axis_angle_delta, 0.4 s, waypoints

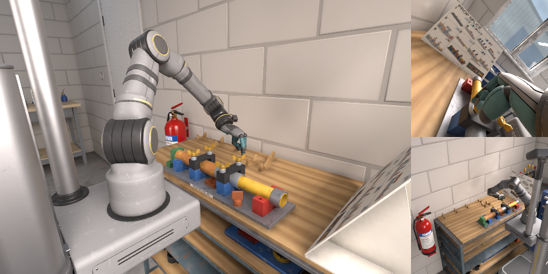R 426 -26 138, -1 -28 -96, -25 -93 27, 0, tips 18 37 67, 15 38 104, 5 37 63. Base. Camera -129 -468 411, 63 72 -28, 74 -67 -4

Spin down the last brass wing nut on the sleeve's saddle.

position: -3.9 -0.2 0.0; rotation: 0.03 -0.90 0.43 0.1; thumb: 0.0 0.0 0.0; index: -0.1 0.4 0.0; middle: 0.0 0.0 0.0
base: 0.0 0.0 0.0
